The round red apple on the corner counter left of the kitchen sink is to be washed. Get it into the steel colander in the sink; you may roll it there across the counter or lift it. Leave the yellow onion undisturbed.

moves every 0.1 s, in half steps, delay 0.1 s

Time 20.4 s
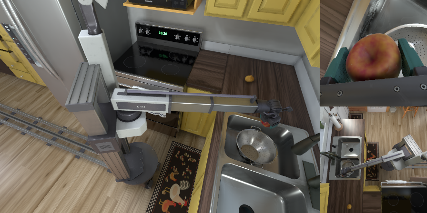C549 R669705389532594510529500404074e628659386

R437518406486500540500
R442512413489500537500
R448506422492500533500
R461502440493500526500
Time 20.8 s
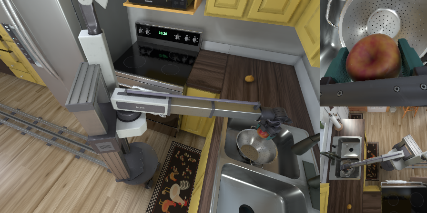C549 R657708371508600503529500404074e628659374

R476500462494500517500
R488500481
hold
hold
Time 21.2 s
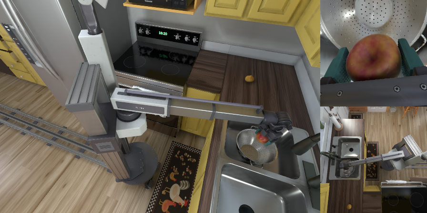C549 R654708366500600500529500404074e629659370

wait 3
R500504500
R500512500e501512502
R500524500e501524502
R500536500e501536502
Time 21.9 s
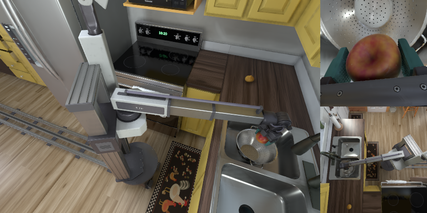C549 R654710366500600500529500404074e629662371

R498548501e501544502
R498558501e501548502
R500562500e503548501
R500558500e503548501
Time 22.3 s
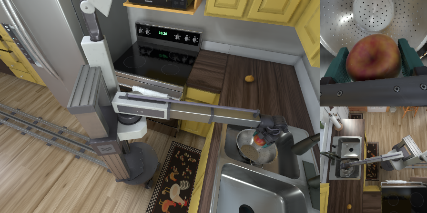C549 R653719366500600500529500404074e629671371

R500560500e502548499
R500558500e502548499
R500560500e502548499
R500560500e502548499
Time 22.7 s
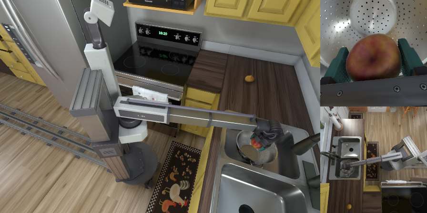C549 R654728366500600500529500404074e629681371

R500560500e503548501
R500560500e503548501
R500560500e503548501
R500560500e502548499
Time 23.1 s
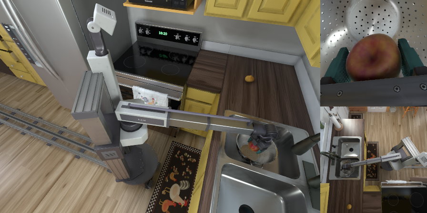C549 R654738366500600500529500404074e629691371

R500560500e502548499
R500556500e502548499
R500548500e502548499
R500536500e502536499
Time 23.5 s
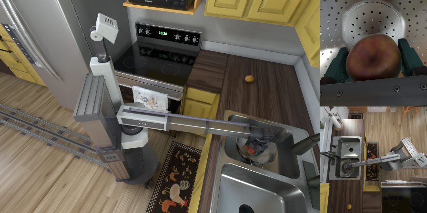C549 R654749366500600500529500404074e629701371

R500518500e502520499
hold
hold
hold
hold
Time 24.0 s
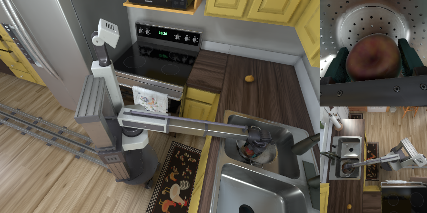C549 R654752366500600500529500404074e629703371

R500500500500500500516
hold
hold
hold
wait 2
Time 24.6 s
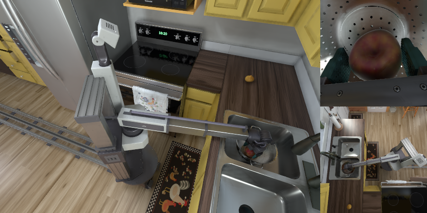C549 R654752366500600500529500404090e629703371

hold
hold
hold
R500498500
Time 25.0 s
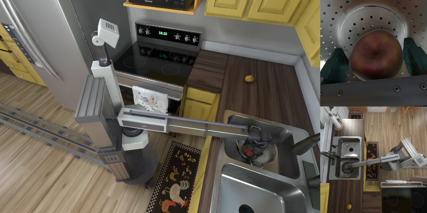C549 R654752366500600500529500404090e629703371

R500490500e500490500
R500476500e500476500
R500462500e500462500
R498450501e500456500
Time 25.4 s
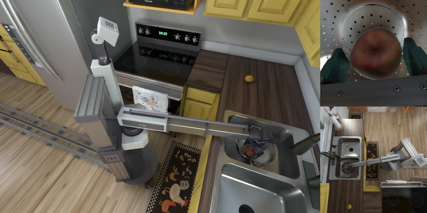C549 R654748366500600500529500404090e629699371

R500440500e500452500
R500438500e502452499
R500438500e502452499
R500440500e502452499
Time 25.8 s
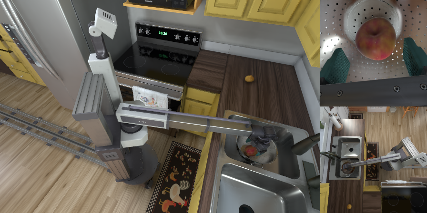C549 R654738366500600500529500404090e629689371

R500438500e503452501
R500438500e503452501
R500438500e502452499
R500438500e502452499
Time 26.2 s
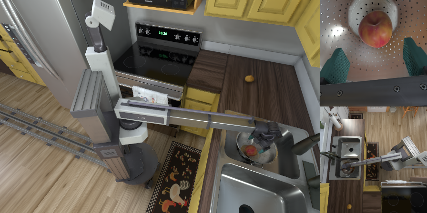C549 R654728366500600500529500404090e629679371

R500438500e502452499
R500440500e502452499
R500442500e503452501
R500450500e503452501
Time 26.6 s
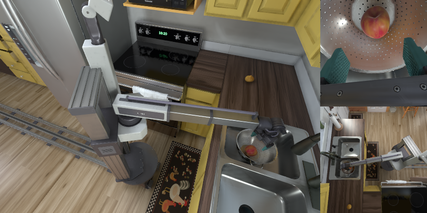C549 R654718366500600500529500404090e629669371

R500464500e503464501
hold
R500498500
hold
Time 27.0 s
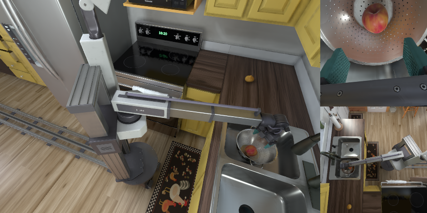C549 R654713366500600500529500404090e629665371

hold
hold
hold
hold
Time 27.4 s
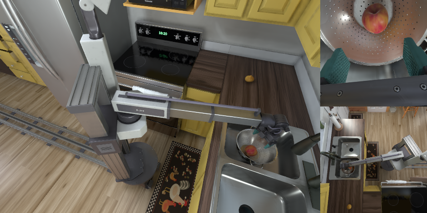C549 R654713366500600500529500404090e629665371

hold
hold
hold
hold
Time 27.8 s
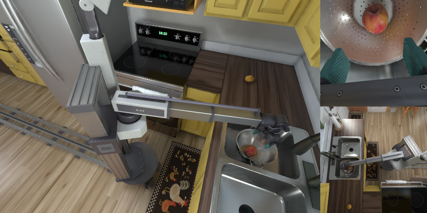C549 R654713366500600500529500404090e629665371

done
